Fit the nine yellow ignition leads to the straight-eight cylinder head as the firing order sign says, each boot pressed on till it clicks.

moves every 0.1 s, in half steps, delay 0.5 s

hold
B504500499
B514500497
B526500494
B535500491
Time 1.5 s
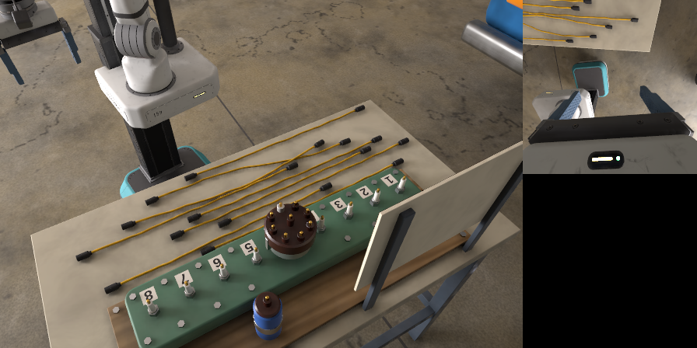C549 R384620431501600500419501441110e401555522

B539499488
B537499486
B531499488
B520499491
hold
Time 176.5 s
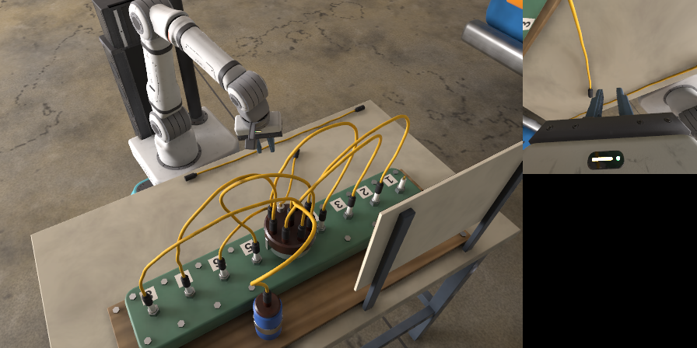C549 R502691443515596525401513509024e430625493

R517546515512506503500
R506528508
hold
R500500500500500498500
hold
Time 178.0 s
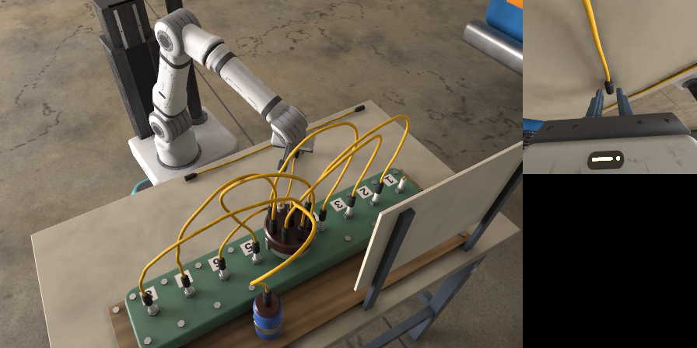C549 R519711457513586548403500526024e444630484

hold
hold
hold
hold
hold
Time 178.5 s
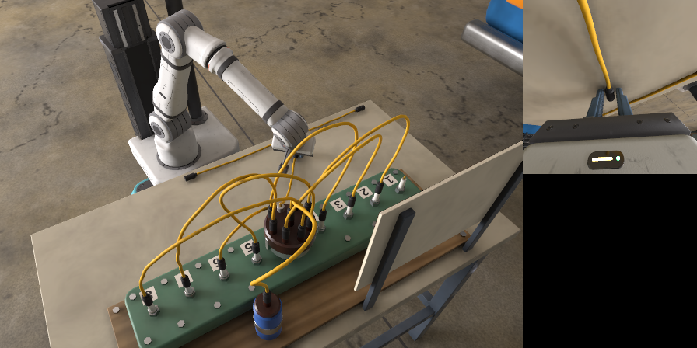C549 R520713457513587548403500526016e444630483

hold
R501476496496498499500
R500452492488498499500
R497438481477494500500
R496438466469492500500
R496444451463492501500
R494450443461492500500
R495454439461490500500
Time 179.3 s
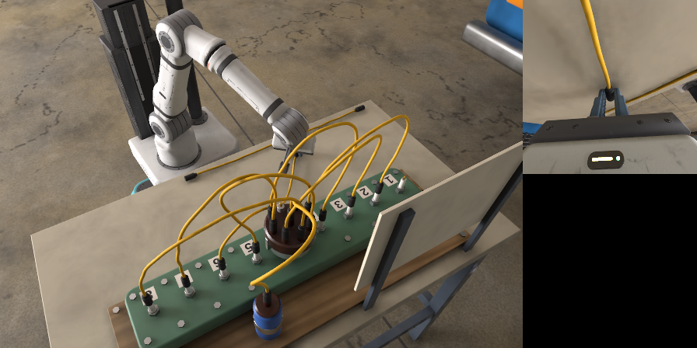C549 R520708456512588545403501525014e443629485

R495456437463490501500
R495458437463490501500
R494460434463492501500
R492462434461492498500
R492462432461490498500
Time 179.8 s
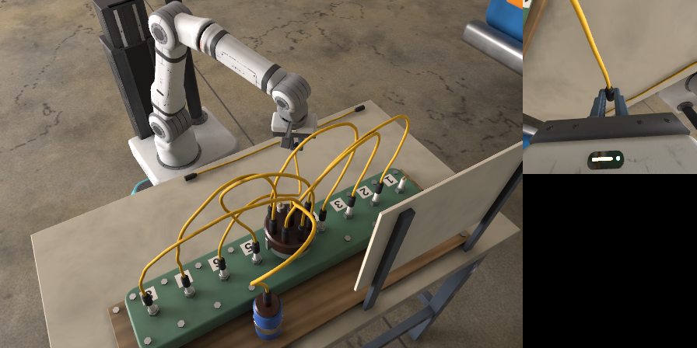C549 R518694444510598515401507516014e438627490

R494462434461490500500
R494462433463492501500
R494462434463492501500
R494462434461492500500
R494462434461490500500
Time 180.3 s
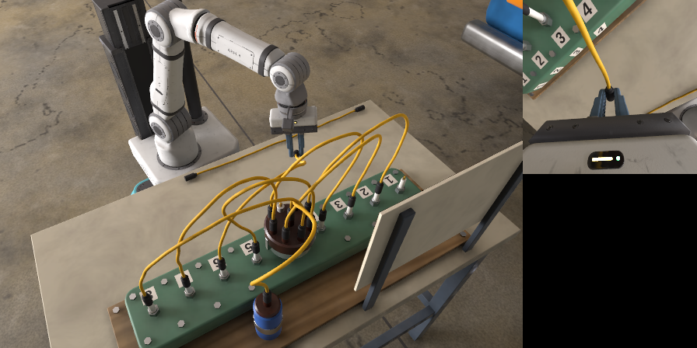C549 R517684426510598482401511504014e436626492

R494462434461490500500
R494464434463492501500
R496464435463492501500
R494464433461490500500
R494468434463490499500
